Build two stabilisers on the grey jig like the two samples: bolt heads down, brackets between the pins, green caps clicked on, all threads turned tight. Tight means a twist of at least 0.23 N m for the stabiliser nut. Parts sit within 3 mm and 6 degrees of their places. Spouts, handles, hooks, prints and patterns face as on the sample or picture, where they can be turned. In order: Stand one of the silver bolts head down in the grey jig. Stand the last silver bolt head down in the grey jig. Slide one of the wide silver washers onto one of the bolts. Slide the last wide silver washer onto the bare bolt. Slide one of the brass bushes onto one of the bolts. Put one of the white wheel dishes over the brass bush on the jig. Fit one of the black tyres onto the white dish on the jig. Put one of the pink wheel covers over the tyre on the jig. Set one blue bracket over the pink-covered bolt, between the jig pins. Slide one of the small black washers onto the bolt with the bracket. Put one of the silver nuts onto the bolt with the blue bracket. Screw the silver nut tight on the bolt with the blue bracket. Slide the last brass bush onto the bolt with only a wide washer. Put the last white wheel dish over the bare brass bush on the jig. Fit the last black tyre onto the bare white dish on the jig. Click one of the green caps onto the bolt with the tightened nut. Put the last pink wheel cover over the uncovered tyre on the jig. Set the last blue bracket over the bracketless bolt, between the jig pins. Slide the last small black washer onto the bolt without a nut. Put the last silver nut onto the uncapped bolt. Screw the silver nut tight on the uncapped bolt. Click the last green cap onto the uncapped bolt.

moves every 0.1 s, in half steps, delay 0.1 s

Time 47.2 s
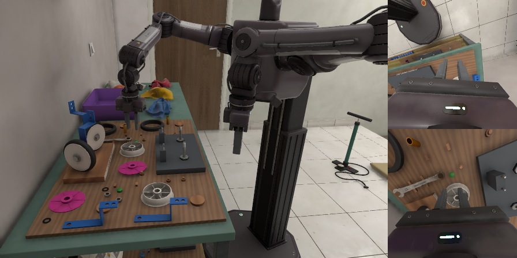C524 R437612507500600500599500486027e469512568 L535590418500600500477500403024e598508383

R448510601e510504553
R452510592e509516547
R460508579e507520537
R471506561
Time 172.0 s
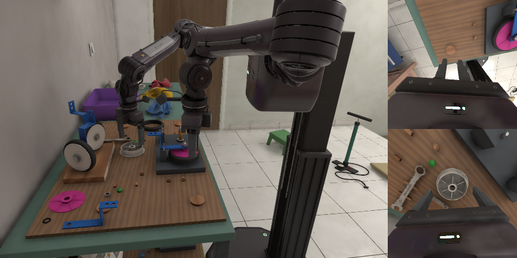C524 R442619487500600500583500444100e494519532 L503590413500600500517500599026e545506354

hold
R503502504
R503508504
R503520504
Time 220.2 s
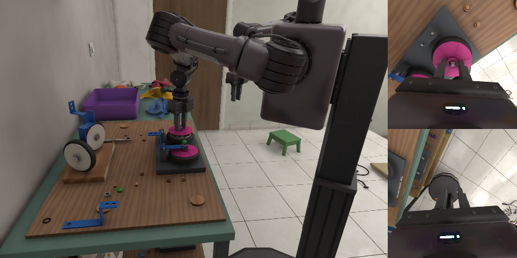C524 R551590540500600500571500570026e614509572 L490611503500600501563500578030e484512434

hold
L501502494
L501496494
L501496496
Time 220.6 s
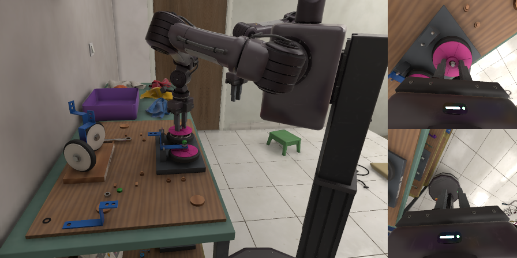C524 R551590540500600500571500570026e614509572 L490611502500600501563500578030e484512434

hold
L504500497
L502504498
L501506496
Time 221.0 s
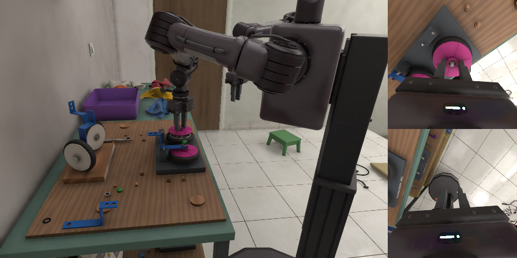C524 R551590540500600500571500570026e615509572 L490611503500600500563500578030e484513434

L501506496
hold
L500500498
hold
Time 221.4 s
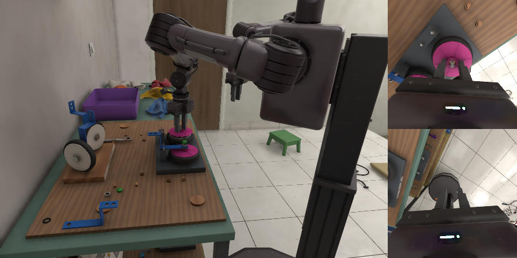C524 R551590540500600500571500570026e615509572 L490613502500600500563500578030e484513434

hold
L502502498
L502504498
L502510498
L499512496500500500510
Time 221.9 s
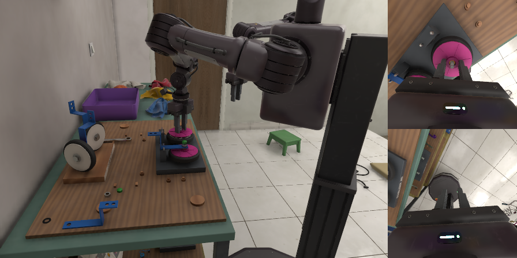C524 R551590540500600500571500570026e615509572 L490614502500600500563500578030e484514434

L499510496
L502506498
hold
hold
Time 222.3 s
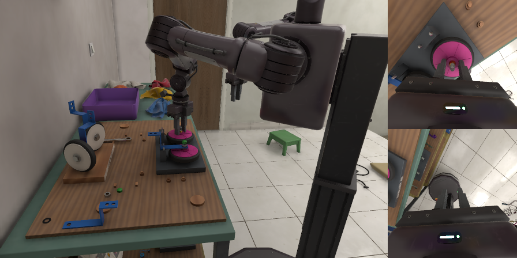C524 R551590540500600500571500570026e615509572 L490616502500600500563500578034e484515435

hold
hold
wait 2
L501494496
L502486498
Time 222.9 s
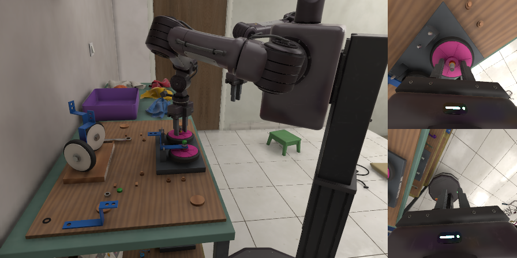C524 R551590540500600500571500570026e615509572 L490616502500600500563500578040e484515435

L502470498
L501456496500500500494
L499450486500498500500
L501452471500496500500
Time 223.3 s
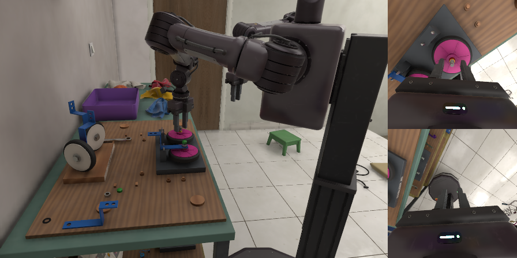C524 R551590540500600500571500570026e615509572 L490610502500600500563500578040e484512434

L497464443500490500500
L496478413500486500500e477482423
L491490388500482500500e478486404
L485498377500480500500
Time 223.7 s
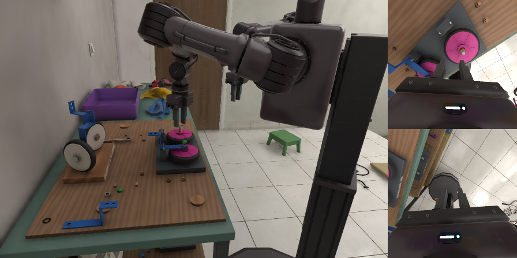C524 R551590540500600500571500570026e614508572 L489602488500600500556500583034e480506415

L480504373500478500500
L476506374500478500500
L468506376500478498500
L463506379498478498500e520510382
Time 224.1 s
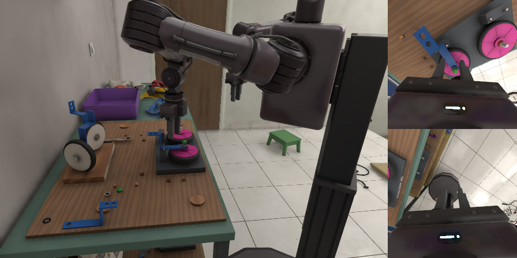C524 R551590540500600500571500570026e615509572 L484603460500600501541499591034e479508387

L457506380498478500500e531512392
L453506383500476500500e539520395
L445506384500476500500
L440506387498478500500
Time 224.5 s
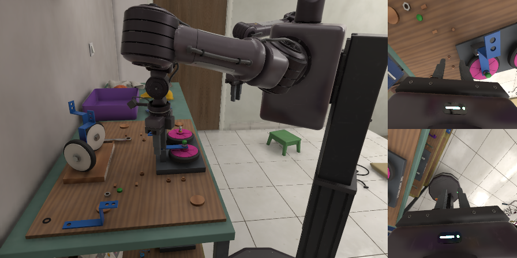C524 R551590540500600500571500570026e615509572 L474604434500600501524499597034e488513362

L435506392498478500500
L428506398498476500500
L422506401498478502500
L421506403500478502500e519508480
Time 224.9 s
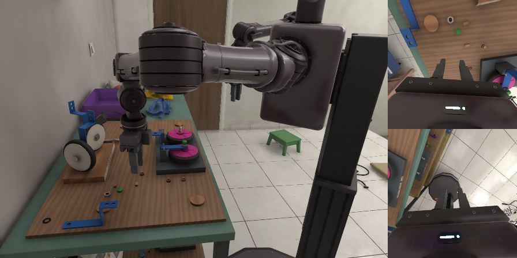C524 R551590539500600500571500570026e615509572 L458606410500600500507500600034e497519349

L418510410500478500500
L415516416498480500500
L426532431498482500500
L439544448498486502500
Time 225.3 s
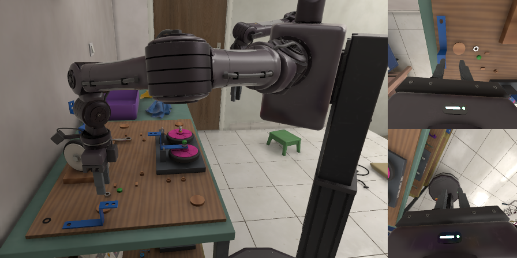C524 R551590539500600500571500570026e615509572 L440610391501600500491500600034e496520350

L461546469498492502500
L483540487
L496524499500498502500
L500510500
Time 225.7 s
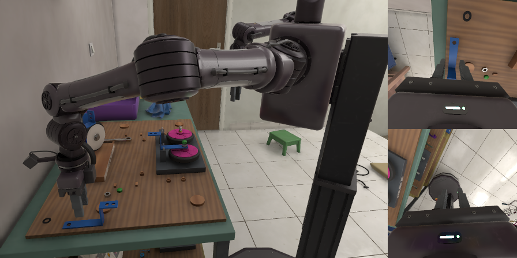C524 R550590539500600500571500570026e615509572 L432620384501600500485500599034e493521353

L502502502
hold
hold
hold
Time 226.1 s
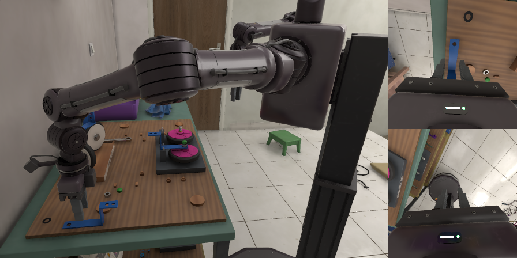C524 R550590539500600500571500570026e615509572 L432620385500600500485500599034e493521353

hold
hold
L505498503
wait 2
L502500502
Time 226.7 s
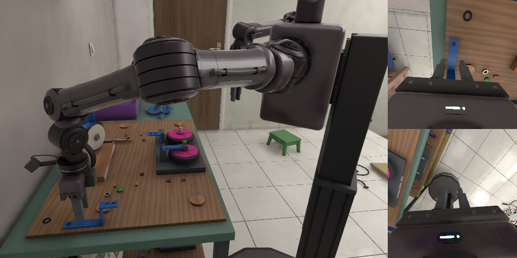C524 R550590539500600500571500570026e615509572 L432620385500600500485500599034e493521353

L504506501
L504518501e493516507
L504530499e493522505
L504534499e492518510
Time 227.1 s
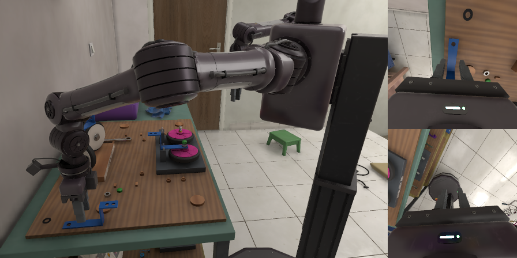C524 R551590539500600500571500570026e615509572 L432625385500600500485500599034e492524354

L502530500
L502520500
L502508502
hold
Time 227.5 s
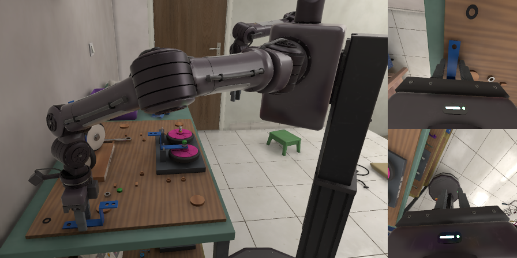C524 R550590539500600500571500570026e615509572 L432630385500600500485500599034e491526355

hold
L502498500500502500465
hold
hold
hold
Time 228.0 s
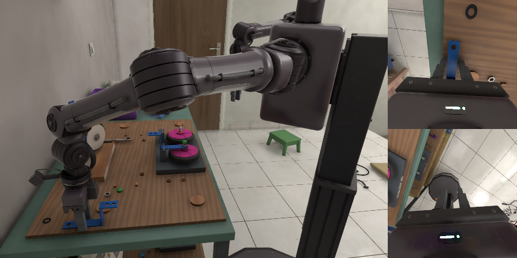C524 R550590539500600500571500570026e615509572 L432630385500600500486500599034e491526355

hold
hold
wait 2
L504492499
L502484500
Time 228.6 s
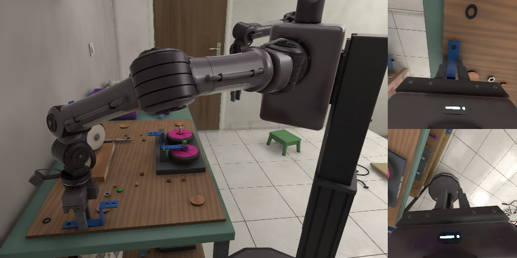C524 R550590539500600500571500570026e615509572 L432630385500600500486500599024e491526355

L503462504
L501440508500504500500
L502416522500514500500
L502402542500528500500
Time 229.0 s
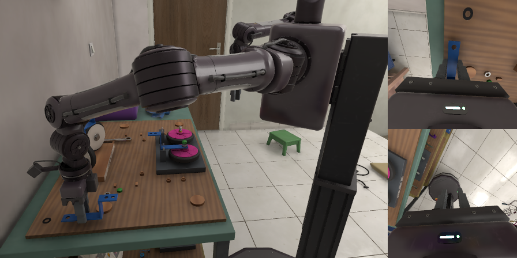C524 R550590539500600500571500570026e615509572 L432620386500600500488500599024e493523353

L501412571500548500500
L500434596500566500500
L506460615498578500500e458466567
L509478624500586500500
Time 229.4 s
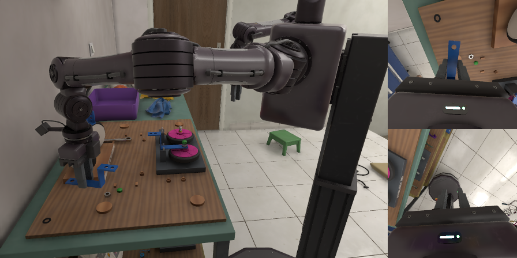C524 R550590539500600500571500570026e614508572 L432604403499600500529500596024e488516361

L518488625500590500500
L525494619500590500500
L531492618502590500500
L535492618502592500500e476480588
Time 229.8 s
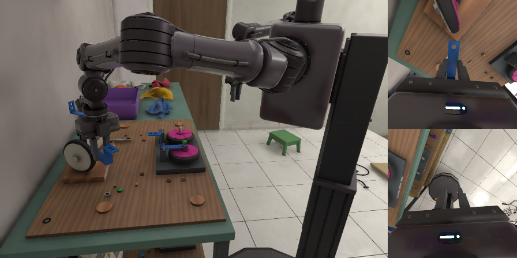C524 R550590540500600500571500570026e615508572 L436602431500600500584500555024e481512378

L540494615500592500500e482478589
L546492613500590500500e488478590
L553492608500590500500
L561492605500590500500
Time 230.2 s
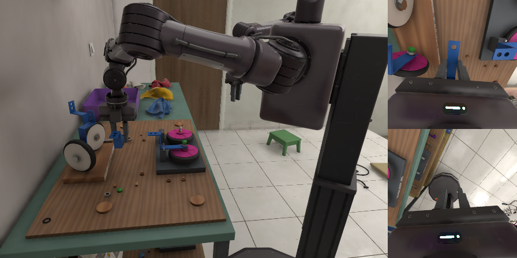C524 R551590540500600500571500570026e615509572 L445601457500600500599500487024e478507396

L566494603502590500500
L570494601500590500500
L571494594500586500500
L571496586500580500500
